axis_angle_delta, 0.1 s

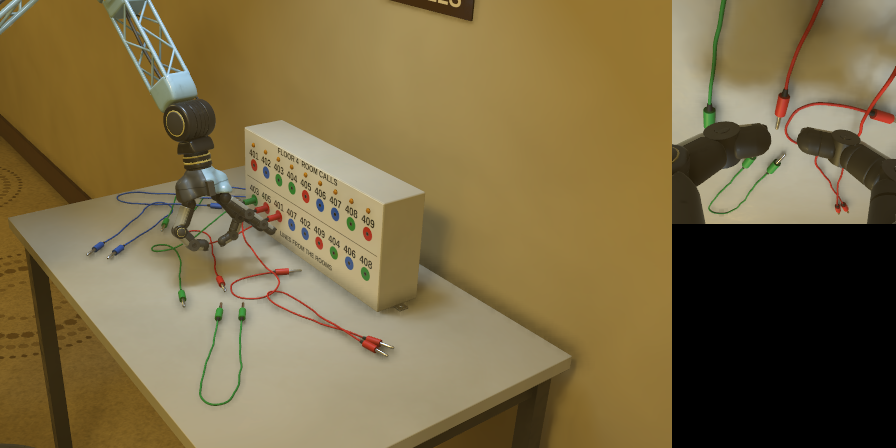R 597 -80 81, 7 -27 -96, 100 5 6, 20, tips 0 -23 158, 30 125 157, 0 21 160, -30 125 157. Base. Camera 136 -1589 888, 40 81 -43, 90 -43 3

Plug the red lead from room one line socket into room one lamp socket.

position: 0.4 -0.3 -2.0; rotation: -0.01 0.00 -1.00 3.0; gripper: 2.1; thumb: 0.0 0.0 0.0; index: 0.0 0.0 0.0; middle: 0.0 0.0 0.0; ring: 0.0 0.0 0.0
base: 0.0 0.0 0.0
